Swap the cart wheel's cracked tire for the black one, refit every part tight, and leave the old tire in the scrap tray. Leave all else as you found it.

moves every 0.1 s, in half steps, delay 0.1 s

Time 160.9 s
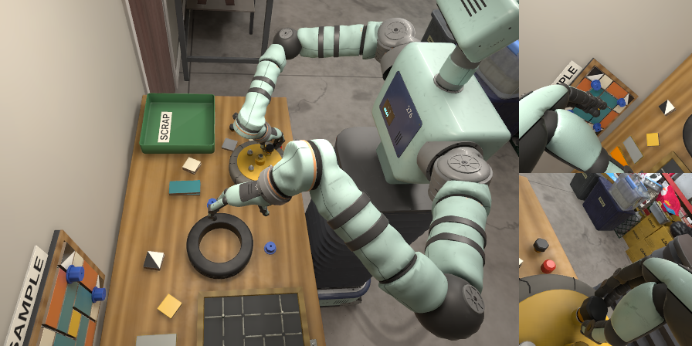C556 R533722426500600501593500537028t514520604i519560606m506560606e540656477 L507647325500600500600500507081t513510603i520411604m505411605e584623279

R501498504500608500500t499498500i500501499
R503498505500608500500t499499500m500500499
R503498505500610500500i500499500e542504583
R503498503498610502500
R502498500498610502500
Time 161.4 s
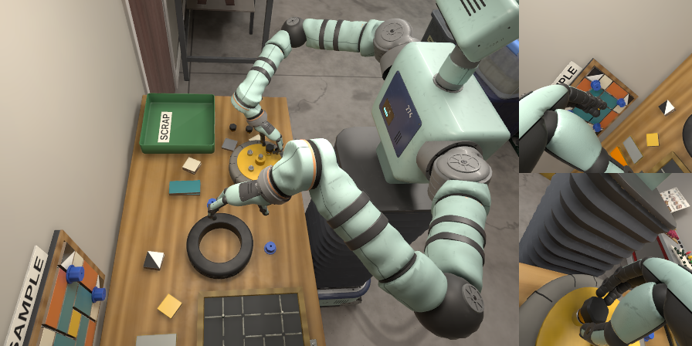C556 R532722426500600501579500439032t513517604i519562605m506562605e549659497 L507647325500600500600500507081t513510603i520411604m505411605e584623279

R502498502498608500500
R503498503500606502500
R505498503500602502500
R506496499498600500500e535520528
R507496497498604500500
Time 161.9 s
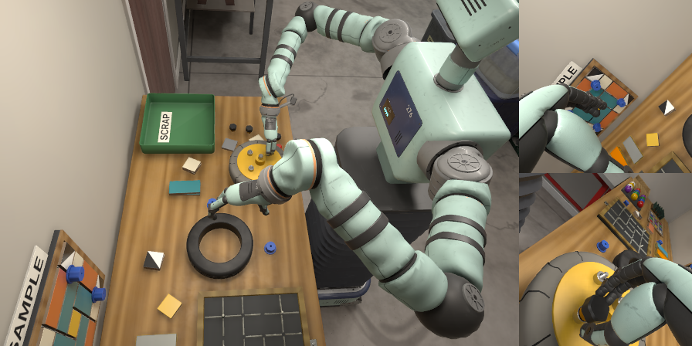C556 R532722427500600501489501401032t513517604i520562606m506562605e560655513 L507647325500600500600500507081t513510603i520411604m505411605e584623279

R504498499500608502500e535582497
R502496500499610504500
R500496500499612504500
R500496498502610502500
R502498498502608500500t500505500i500494500m500496500
